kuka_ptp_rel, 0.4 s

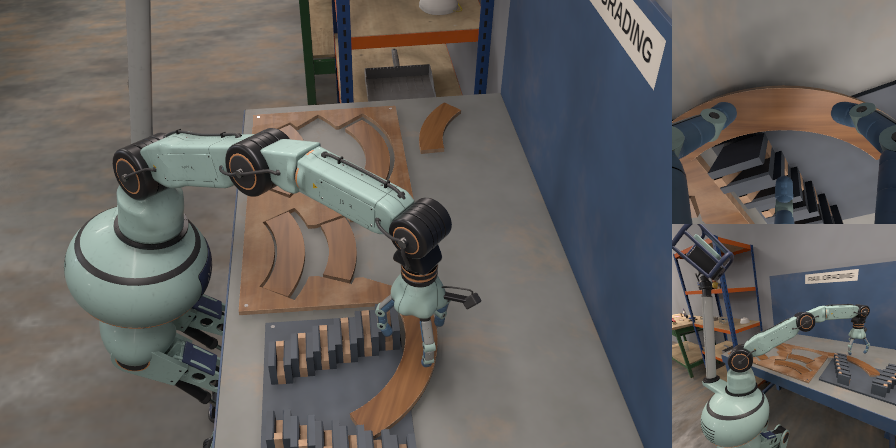R joints 44 53 32 8 87 98, 482 -458 95, 0 0 -100, -78 -62 0, 92, tips 0 -54 147, 47 27 147, -47 27 147. Torso joints 180. Base. Camera 349 -1342 1115, 0 76 -65, 100 -4 -5

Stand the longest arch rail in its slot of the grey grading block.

PTP_REL {A1 -1.05, A2 4.13, A3 -0.99, A4 -0.56, A5 -3.36, A6 -0.16}
GRIP(91.5)
